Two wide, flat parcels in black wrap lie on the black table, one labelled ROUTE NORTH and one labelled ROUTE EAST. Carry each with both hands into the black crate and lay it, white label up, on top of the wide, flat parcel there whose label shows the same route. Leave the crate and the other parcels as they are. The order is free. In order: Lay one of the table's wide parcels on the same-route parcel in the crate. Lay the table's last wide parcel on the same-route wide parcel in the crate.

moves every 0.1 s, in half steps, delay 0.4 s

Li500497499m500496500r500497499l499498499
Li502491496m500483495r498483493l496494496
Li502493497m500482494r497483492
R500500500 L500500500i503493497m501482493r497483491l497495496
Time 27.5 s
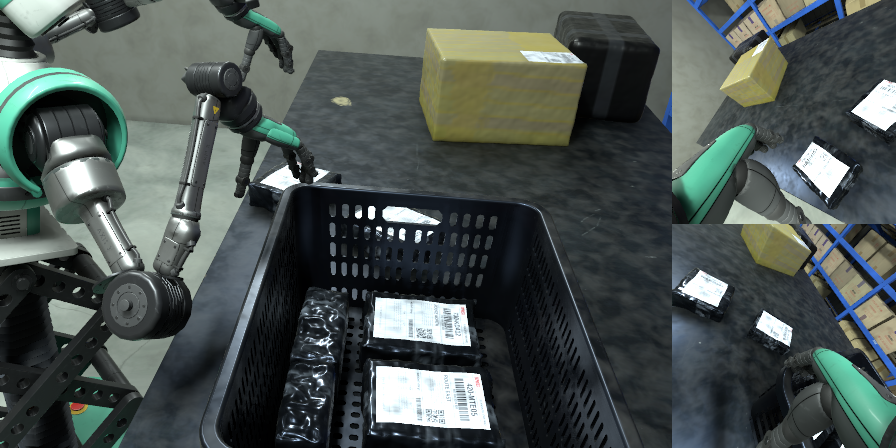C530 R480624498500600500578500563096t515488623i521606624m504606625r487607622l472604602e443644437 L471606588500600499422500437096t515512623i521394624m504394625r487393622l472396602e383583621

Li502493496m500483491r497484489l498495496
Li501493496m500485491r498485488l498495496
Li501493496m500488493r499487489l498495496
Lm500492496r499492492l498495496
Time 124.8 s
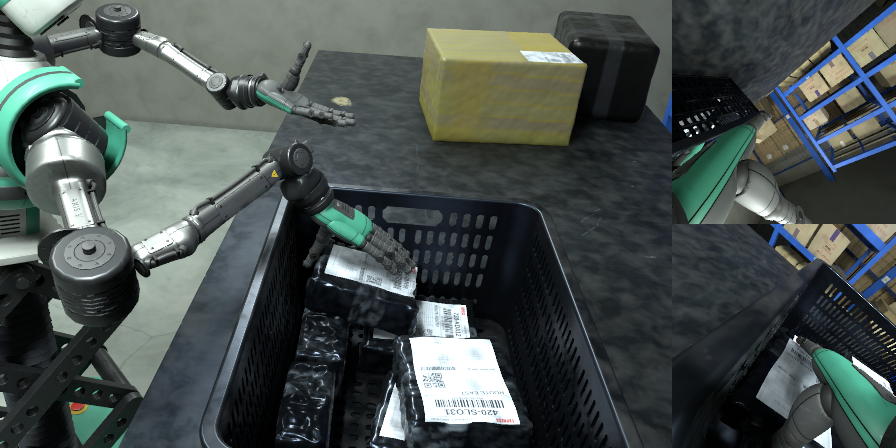C530 R514655485499600505600501497096t515481621i527644597m504653602r483644597l464621588e434620419 L501596560567428480433431527096t515512623i527356597m504346602r482355597l465382592e385596622

R550504480506506489500
R549504478507506488500e501506503
R549506478507506488500e501508503
R546508479507506486500e501506503
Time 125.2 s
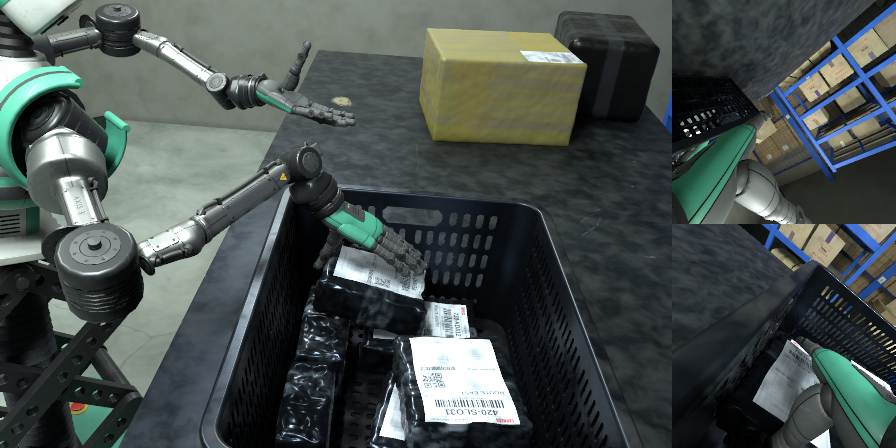C530 R520655484502600507600499496096t516480620i527644597m504653602r483644597l464621588e436619420 L501596560567428480433431527096t515512623i527356597m504346602r482355597l465382592e385596622

R536508484506504489500e498504499
R526504488503502493500
R513502494501502496500
hold
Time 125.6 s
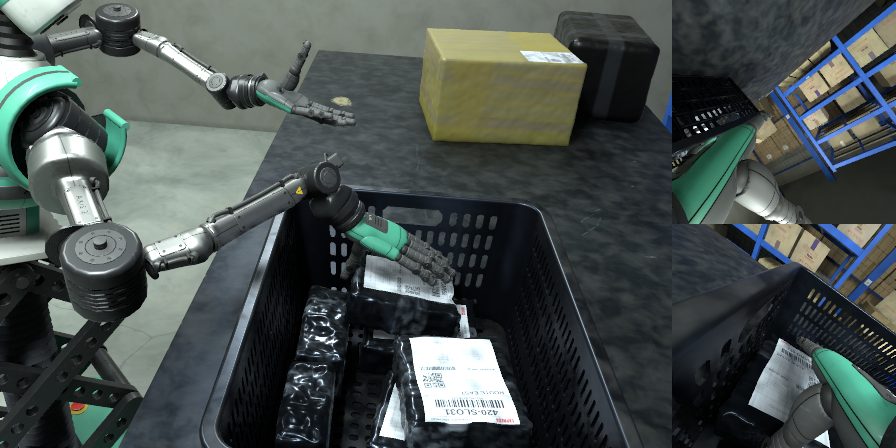C530 R531656480510599512599491491096t516480620i527644597m504653602r483644597l464621588e437619420 L501596560567428480433431527096t515512623i527356597m504346602r482355597l465382592e385596622

hold
hold
hold
hold
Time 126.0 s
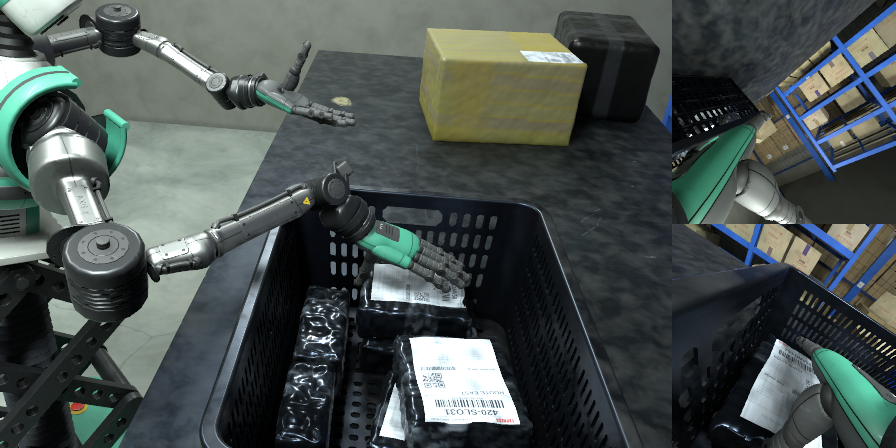C530 R536657478515598514598487489096t516479619i527644597m504653602r483644597l464621588e437619420 L501596560567428480433431527096t515512623i527356597m504346602r482355597l465382592e385596622

R494484500
R489464500
R492440499499498508500
R499420497497498518500
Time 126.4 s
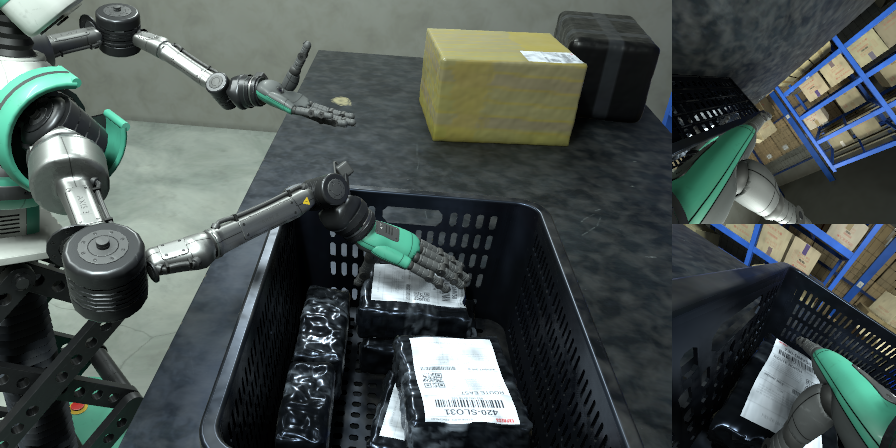C530 R536657478515598514598487489096t516479619i527644597m504653602r483644597l464621588e437619420 L501596560567428480433431527096t515512623i527356597m504346602r482355597l465382592e385596622

R506412496495498524500
R510416495495496530500
R511412493496496528500
R509408493496498522500
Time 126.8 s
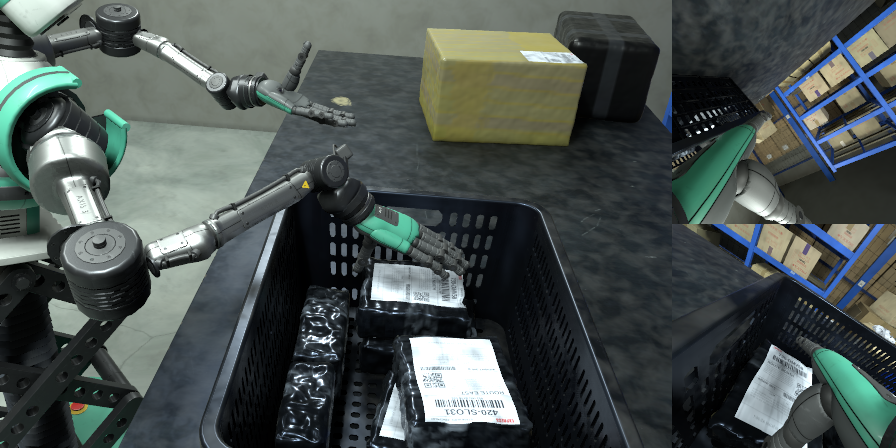C530 R534648477511598514599491489096t515481620i527644597m504653602r483644597l464621588e437618420 L501596560567428480433431527096t515512623i527356597m504346602r482355597l465382592e385596622

R505422491498498512500
R503446493
R500474496
hold
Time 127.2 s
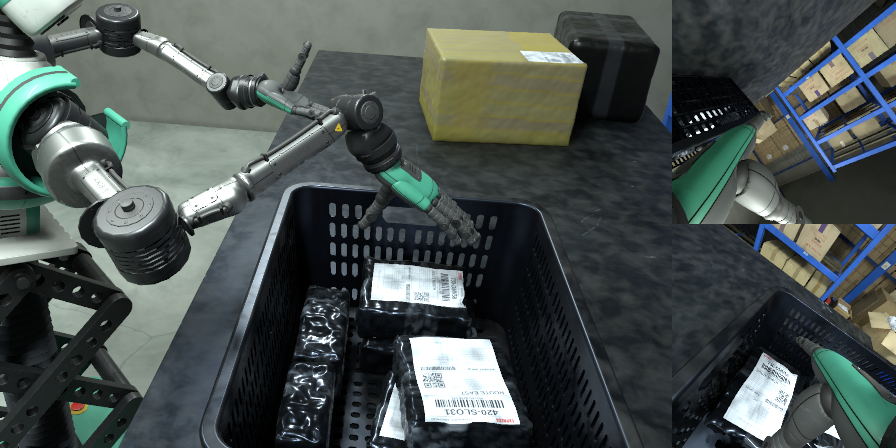C530 R535629476491599511599510492096t515481620i527644597m504653602r483644597l464621588e448608425 L502596560567428480433431527096t515512623i527356597m504346602r482355597l465382592e385596622

R500500500
hold
hold
hold
